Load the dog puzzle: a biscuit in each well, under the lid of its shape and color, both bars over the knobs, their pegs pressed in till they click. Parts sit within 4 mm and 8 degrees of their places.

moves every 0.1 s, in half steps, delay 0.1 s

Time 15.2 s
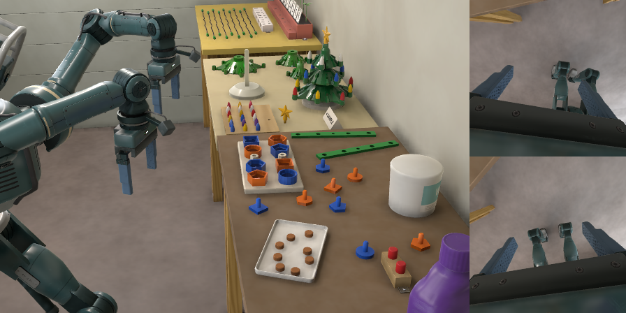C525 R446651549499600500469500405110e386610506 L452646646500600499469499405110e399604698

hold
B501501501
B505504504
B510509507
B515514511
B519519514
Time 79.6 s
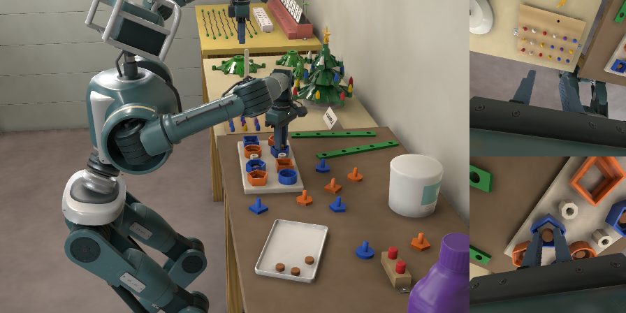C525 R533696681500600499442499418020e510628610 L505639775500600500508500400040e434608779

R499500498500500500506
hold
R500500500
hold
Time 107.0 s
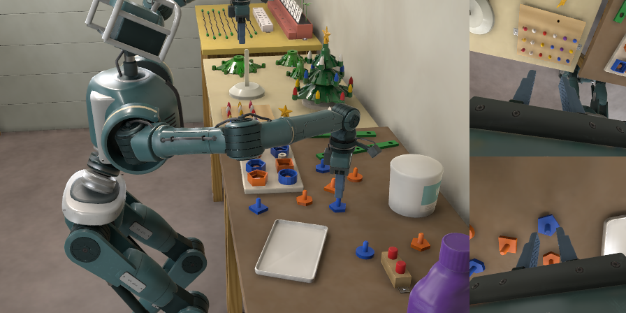C525 R567695607500600500474500403030e504635566 L505639775500600499508500400040e434608779

R500528500
R500532500
R500528500
R500522500
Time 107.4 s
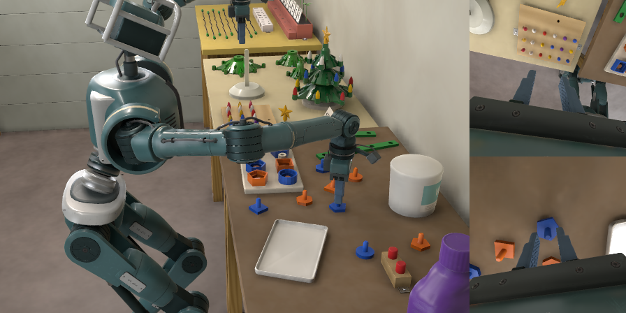C525 R567700607500600500474500403030e504637566 L505639775500600500508500400040e434608779

R500518500
R500512500
hold
hold
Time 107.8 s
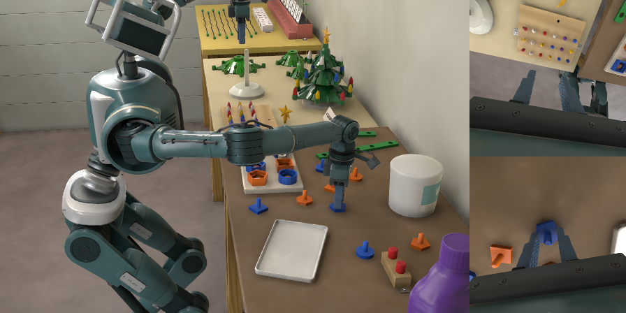C525 R567703607500600500474500403030e505639566 L505639775500600500508500400040e434608779

R500498500501500502481
hold
hold
hold
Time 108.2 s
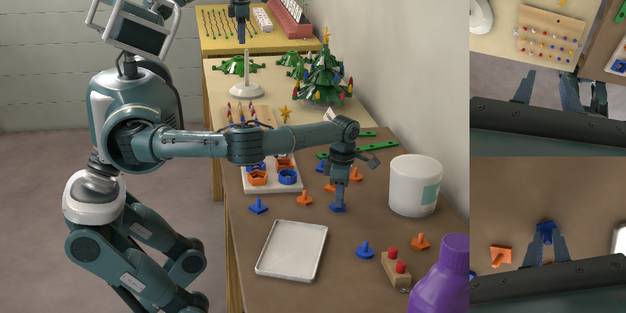C525 R567703607499600500474500403013e505639566 L505639775500600500508500400040e434608779

R498498501499500498497
R494480510
R490460524500500500497
R478450552
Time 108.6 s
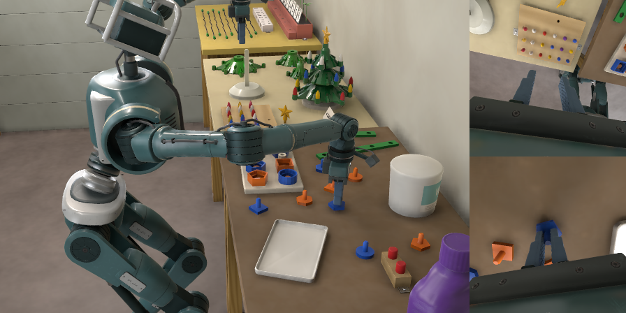C525 R566700608500600500474500404012e504638566 L505639775500600500508500400040e434608779

R466450577
R459456592500502500500e507464535
R457462598
R458470600500502500500
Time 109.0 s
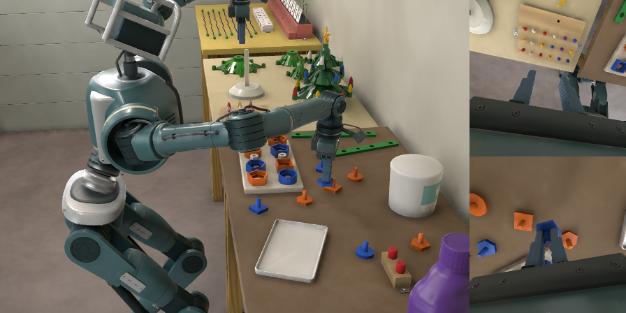C525 R559691624500600500473500404012e505632570 L505639775500600500508500400040e434608779

R456472600
R456476600500502500500
R454480601
R454486601
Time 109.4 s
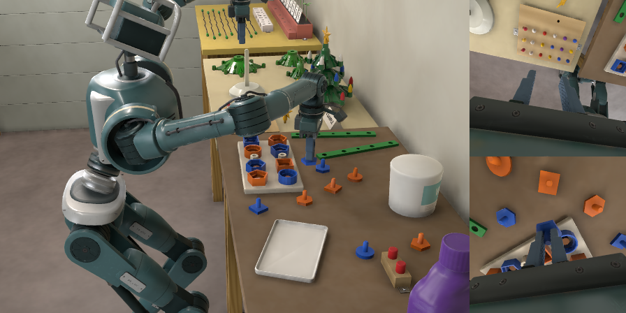C525 R550685644500600499472499404012e507628580 L505639775500600500508500400040e434608779

R455490603501502502500e508484570
R455496603e506486576
R456502600500502500500e505494577
R458514595e503502573
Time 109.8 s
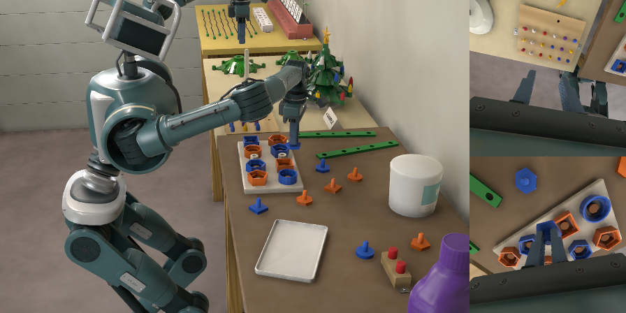C525 R540684665499600499471499404012e509625595 L505639775500600500508500400040e434608779

R465524582e502508567
R476532556
R488536529
R497524511
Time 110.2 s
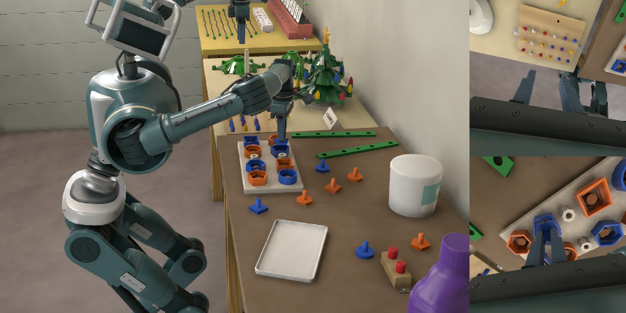C525 R533689680499600499471499404012e510626609 L505639775500600499508499400040e434608779

R499510503
hold
hold
R501508497500502500500
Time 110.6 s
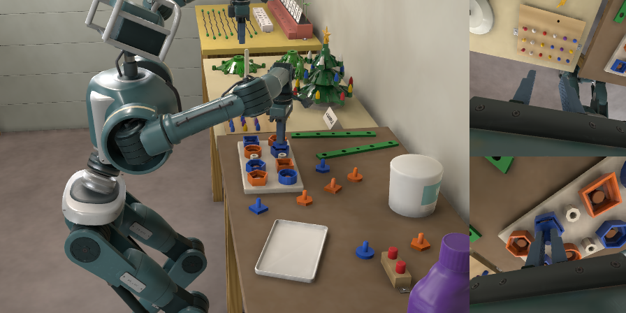C525 R533691681500600499471499404012e510627610 L505639775500600500508500400040e434608779

R501516497
R500520500501502502500
R500518500501502502513
R500512500
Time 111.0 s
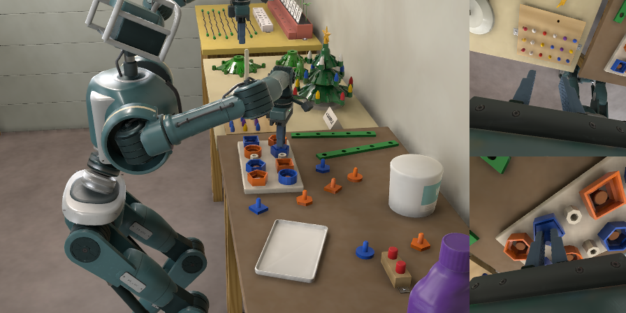C525 R533694681499600500469499405012e511629610 L505639775500600500508500400040e434608779

hold
R500500500
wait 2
R500496500
R500480500
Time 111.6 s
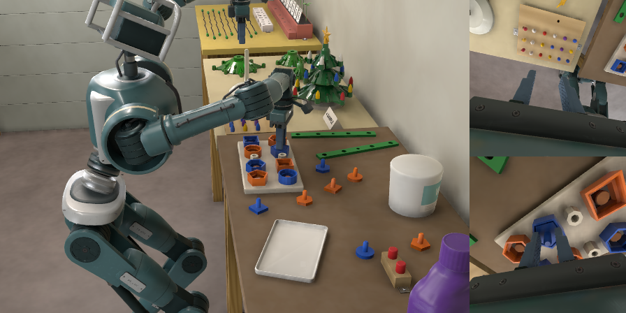C525 R533695681499600500469499405025e511630610 L505639775500600500508500400040e434608779

R503462496502500499504
R516452478
R529456457500498500500
R545466435
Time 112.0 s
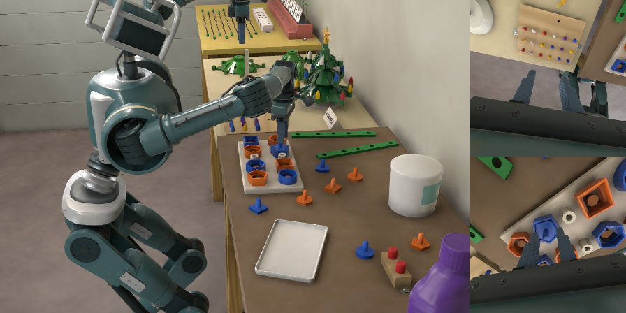C525 R535688678499600500469500405029e510627608 L505639775500600499508499400040e434608779

R553478422500498500500
R559488414500498500500e498498445
R559498412497496499500
R560504413
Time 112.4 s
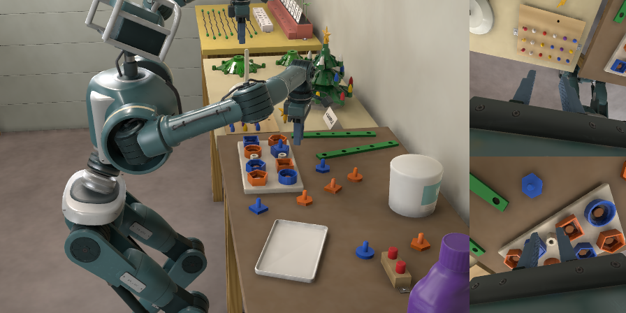C525 R546683662499600500471500404029e510626597 L505639775500600499508499400040e434608779

R560510413500498500500
R560514413500498500500
R557520415
R550530424500498500500
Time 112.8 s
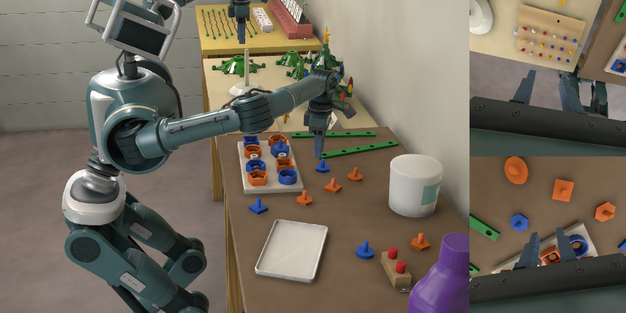C525 R559686644499600500473500404029e510629588 L505639775500600499508499400040e434608779

R544536434499498498500
R529540457
R516536480
R506522494
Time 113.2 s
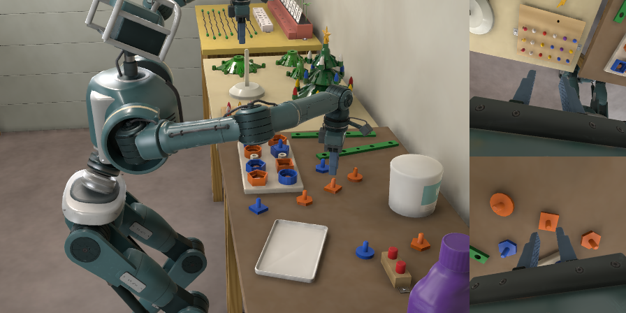C525 R567693633499600500474500404029e510634583 L505639775500600499508500400040e434608779

R501508497500500500500
hold
hold
R499514503
